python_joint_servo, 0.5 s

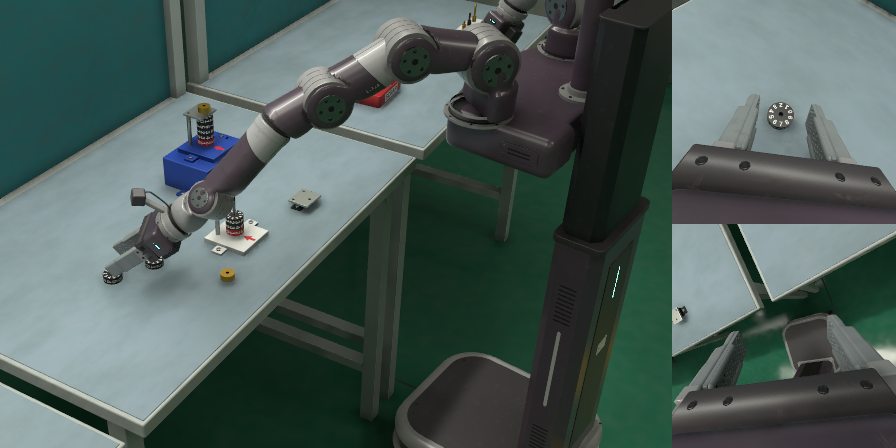R joints 23 -12 42 144 -68 -23 -124, 268 -187 1059, 36 24 -90, -12 -95 -30, 94. L joints 55 79 26 33 120 18 47, 501 709 899, 65 46 -60, 58 -81 0, 55. Torso joints 828. Base. Camera -663 1607 1925, 50 -67 -55, -80 -61 2
right.servo_j([0.402, -0.208, 0.740, 2.513, -1.189, -0.406, -2.160])
right.gripper.move(0.094)
left.servo_j([0.952, 1.370, 0.448, 0.582, 2.100, 0.309, 0.820])
left.gripper.move(0.055)
torso.move(0.828)
base.move(0.000, 0.000, 0.000)

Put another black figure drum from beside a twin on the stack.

left.servo_j([0.945, 1.554, 0.285, 0.523, 2.044, 0.287, 0.894])
